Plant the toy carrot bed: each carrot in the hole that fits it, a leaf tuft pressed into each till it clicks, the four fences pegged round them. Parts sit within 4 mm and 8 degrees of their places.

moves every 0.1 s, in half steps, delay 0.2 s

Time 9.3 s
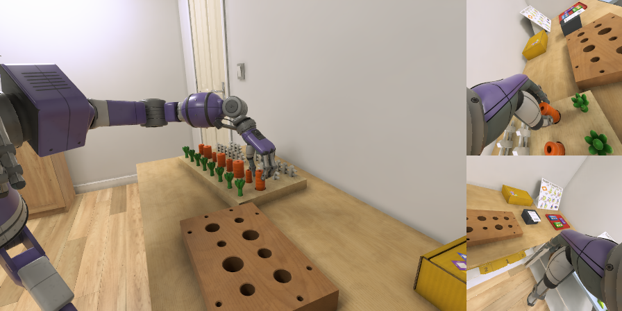C519 R422527322500600500584500445096t515488623i521606624m504606625r487607622e379477264 L517576425500600499427501569023t516473624i524435625m506435625r490460563e430531462

L503484383500508500500
L501492374500510500500r500499497
L500494373500510500500e556426454
L501496372500510500500e557432441
L501496372500510500500r500499499
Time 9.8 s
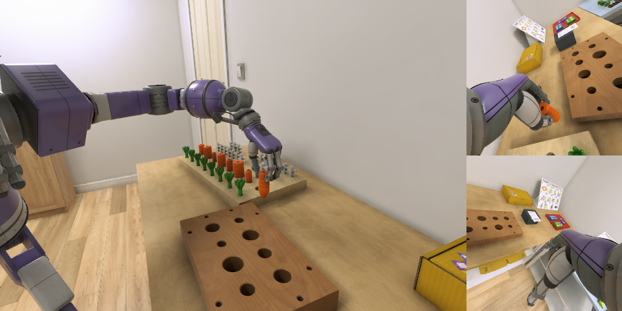C519 R422527322500600500584500445096t515488623i521606624m504606625r487607622e379477264 L518569403500600500431500573022t516473624i524436625m506435625r490460559e439518457

L500494369498510499500
L500494369498510499500
L502492370498510499500t500486496r500499499
L503492376498510499500
L501494386497510501500
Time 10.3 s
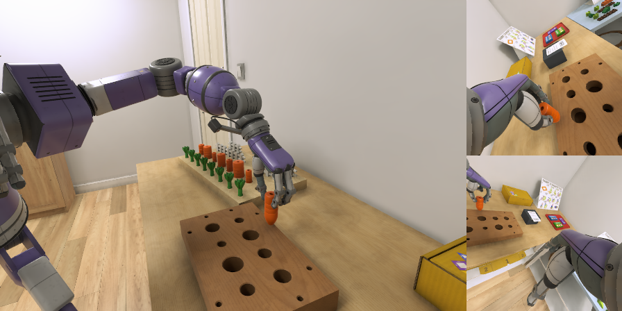C519 R422527322500600500584500445096t515488623i521606624m504606625r487607622e379477264 L518567366500600501439500579022t516473624i524436625m506435625r490458556e454501437

L501496407498508499500
L500496430498506499500
L501496452
L501498475500502500500
hold
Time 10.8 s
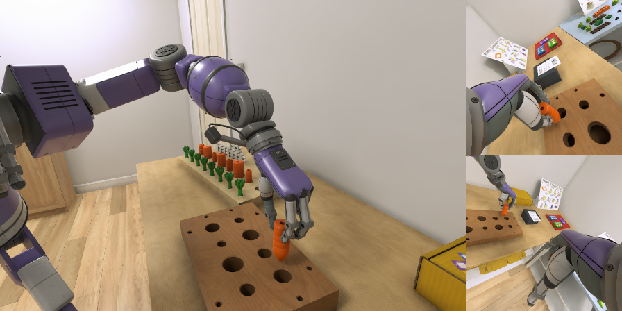C519 R422527322500600500584500445096t515488623i521606624m504606625r487607622e379477264 L518566340500600500445500584022t515473624i524436625m506435625r490457555e462497415

hold
hold
hold
hold
hold
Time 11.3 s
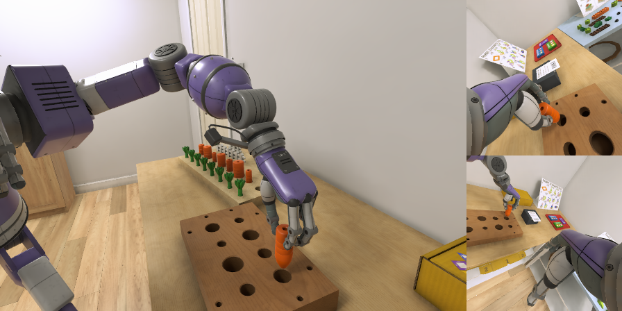C519 R422527322500600500584500445096t515488623i521606624m504606625r487607622e379477264 L518565335500600500447500584022t515473624i524436625m506435625r490457555e463497413

L498510499500500496500
L495520497501500491500
L494530499
L496536500
L500542500
L500540500
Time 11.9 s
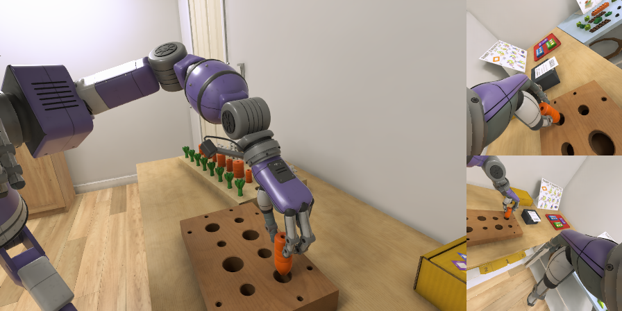C519 R422527322500600500584500445096t515488623i521606624m504606625r487607622e379477264 L517570335504600500447502585022t515473624i524436625m506435625r490457555e463496412

L502536501
L500528500
L500516500
L500506500
hold
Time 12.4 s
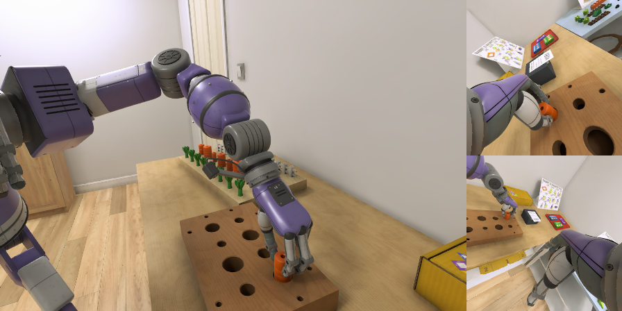C519 R422527322500600500584500445096t515488623i521606624m504606625r487607622e379477264 L517579335504600500447502585022t515473624i524436625m506435625r490457555e464500410

hold
Lt501493499i499504499m500504499
Lt500500501i500501500m500501500
Lt500501500i500499500m500499500
Lt500501500i500498500m500498500
Lt500501499i500497500m500497500
Lt500502500i500497500m500497500
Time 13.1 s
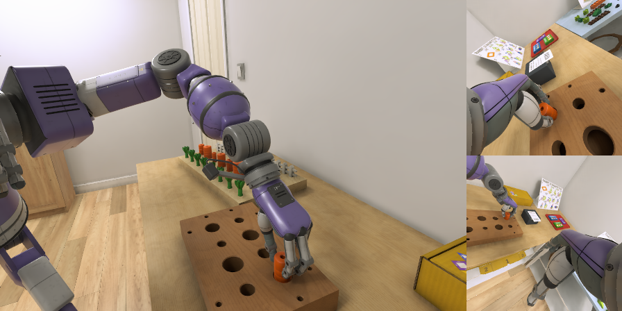C519 R422527322500600500584500445096t515488623i521606624m504606625r487607622e379477264 L517579335504600500447502585025t515475625i524435625m506434625r490457555e465501410

Lt500503500i500496500m500496500
Li500496500r500501504
Lr500503506
Lr500503507
Lr500501506
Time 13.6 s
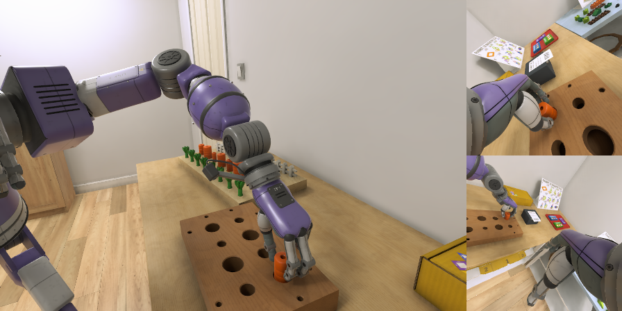C519 R422527322500600500584500445096t515488623i521606624m504606625r487607622e379477264 L517580335504600500447502585033t515477624i524430625m506429625r490458556e465501410

Lr500500504
L500488500r500499503
L500466500r500500502
L499444509500498500500t500498500i500501500m500501500
L498428522500496500500t501495499i500502499m500503499r500500499
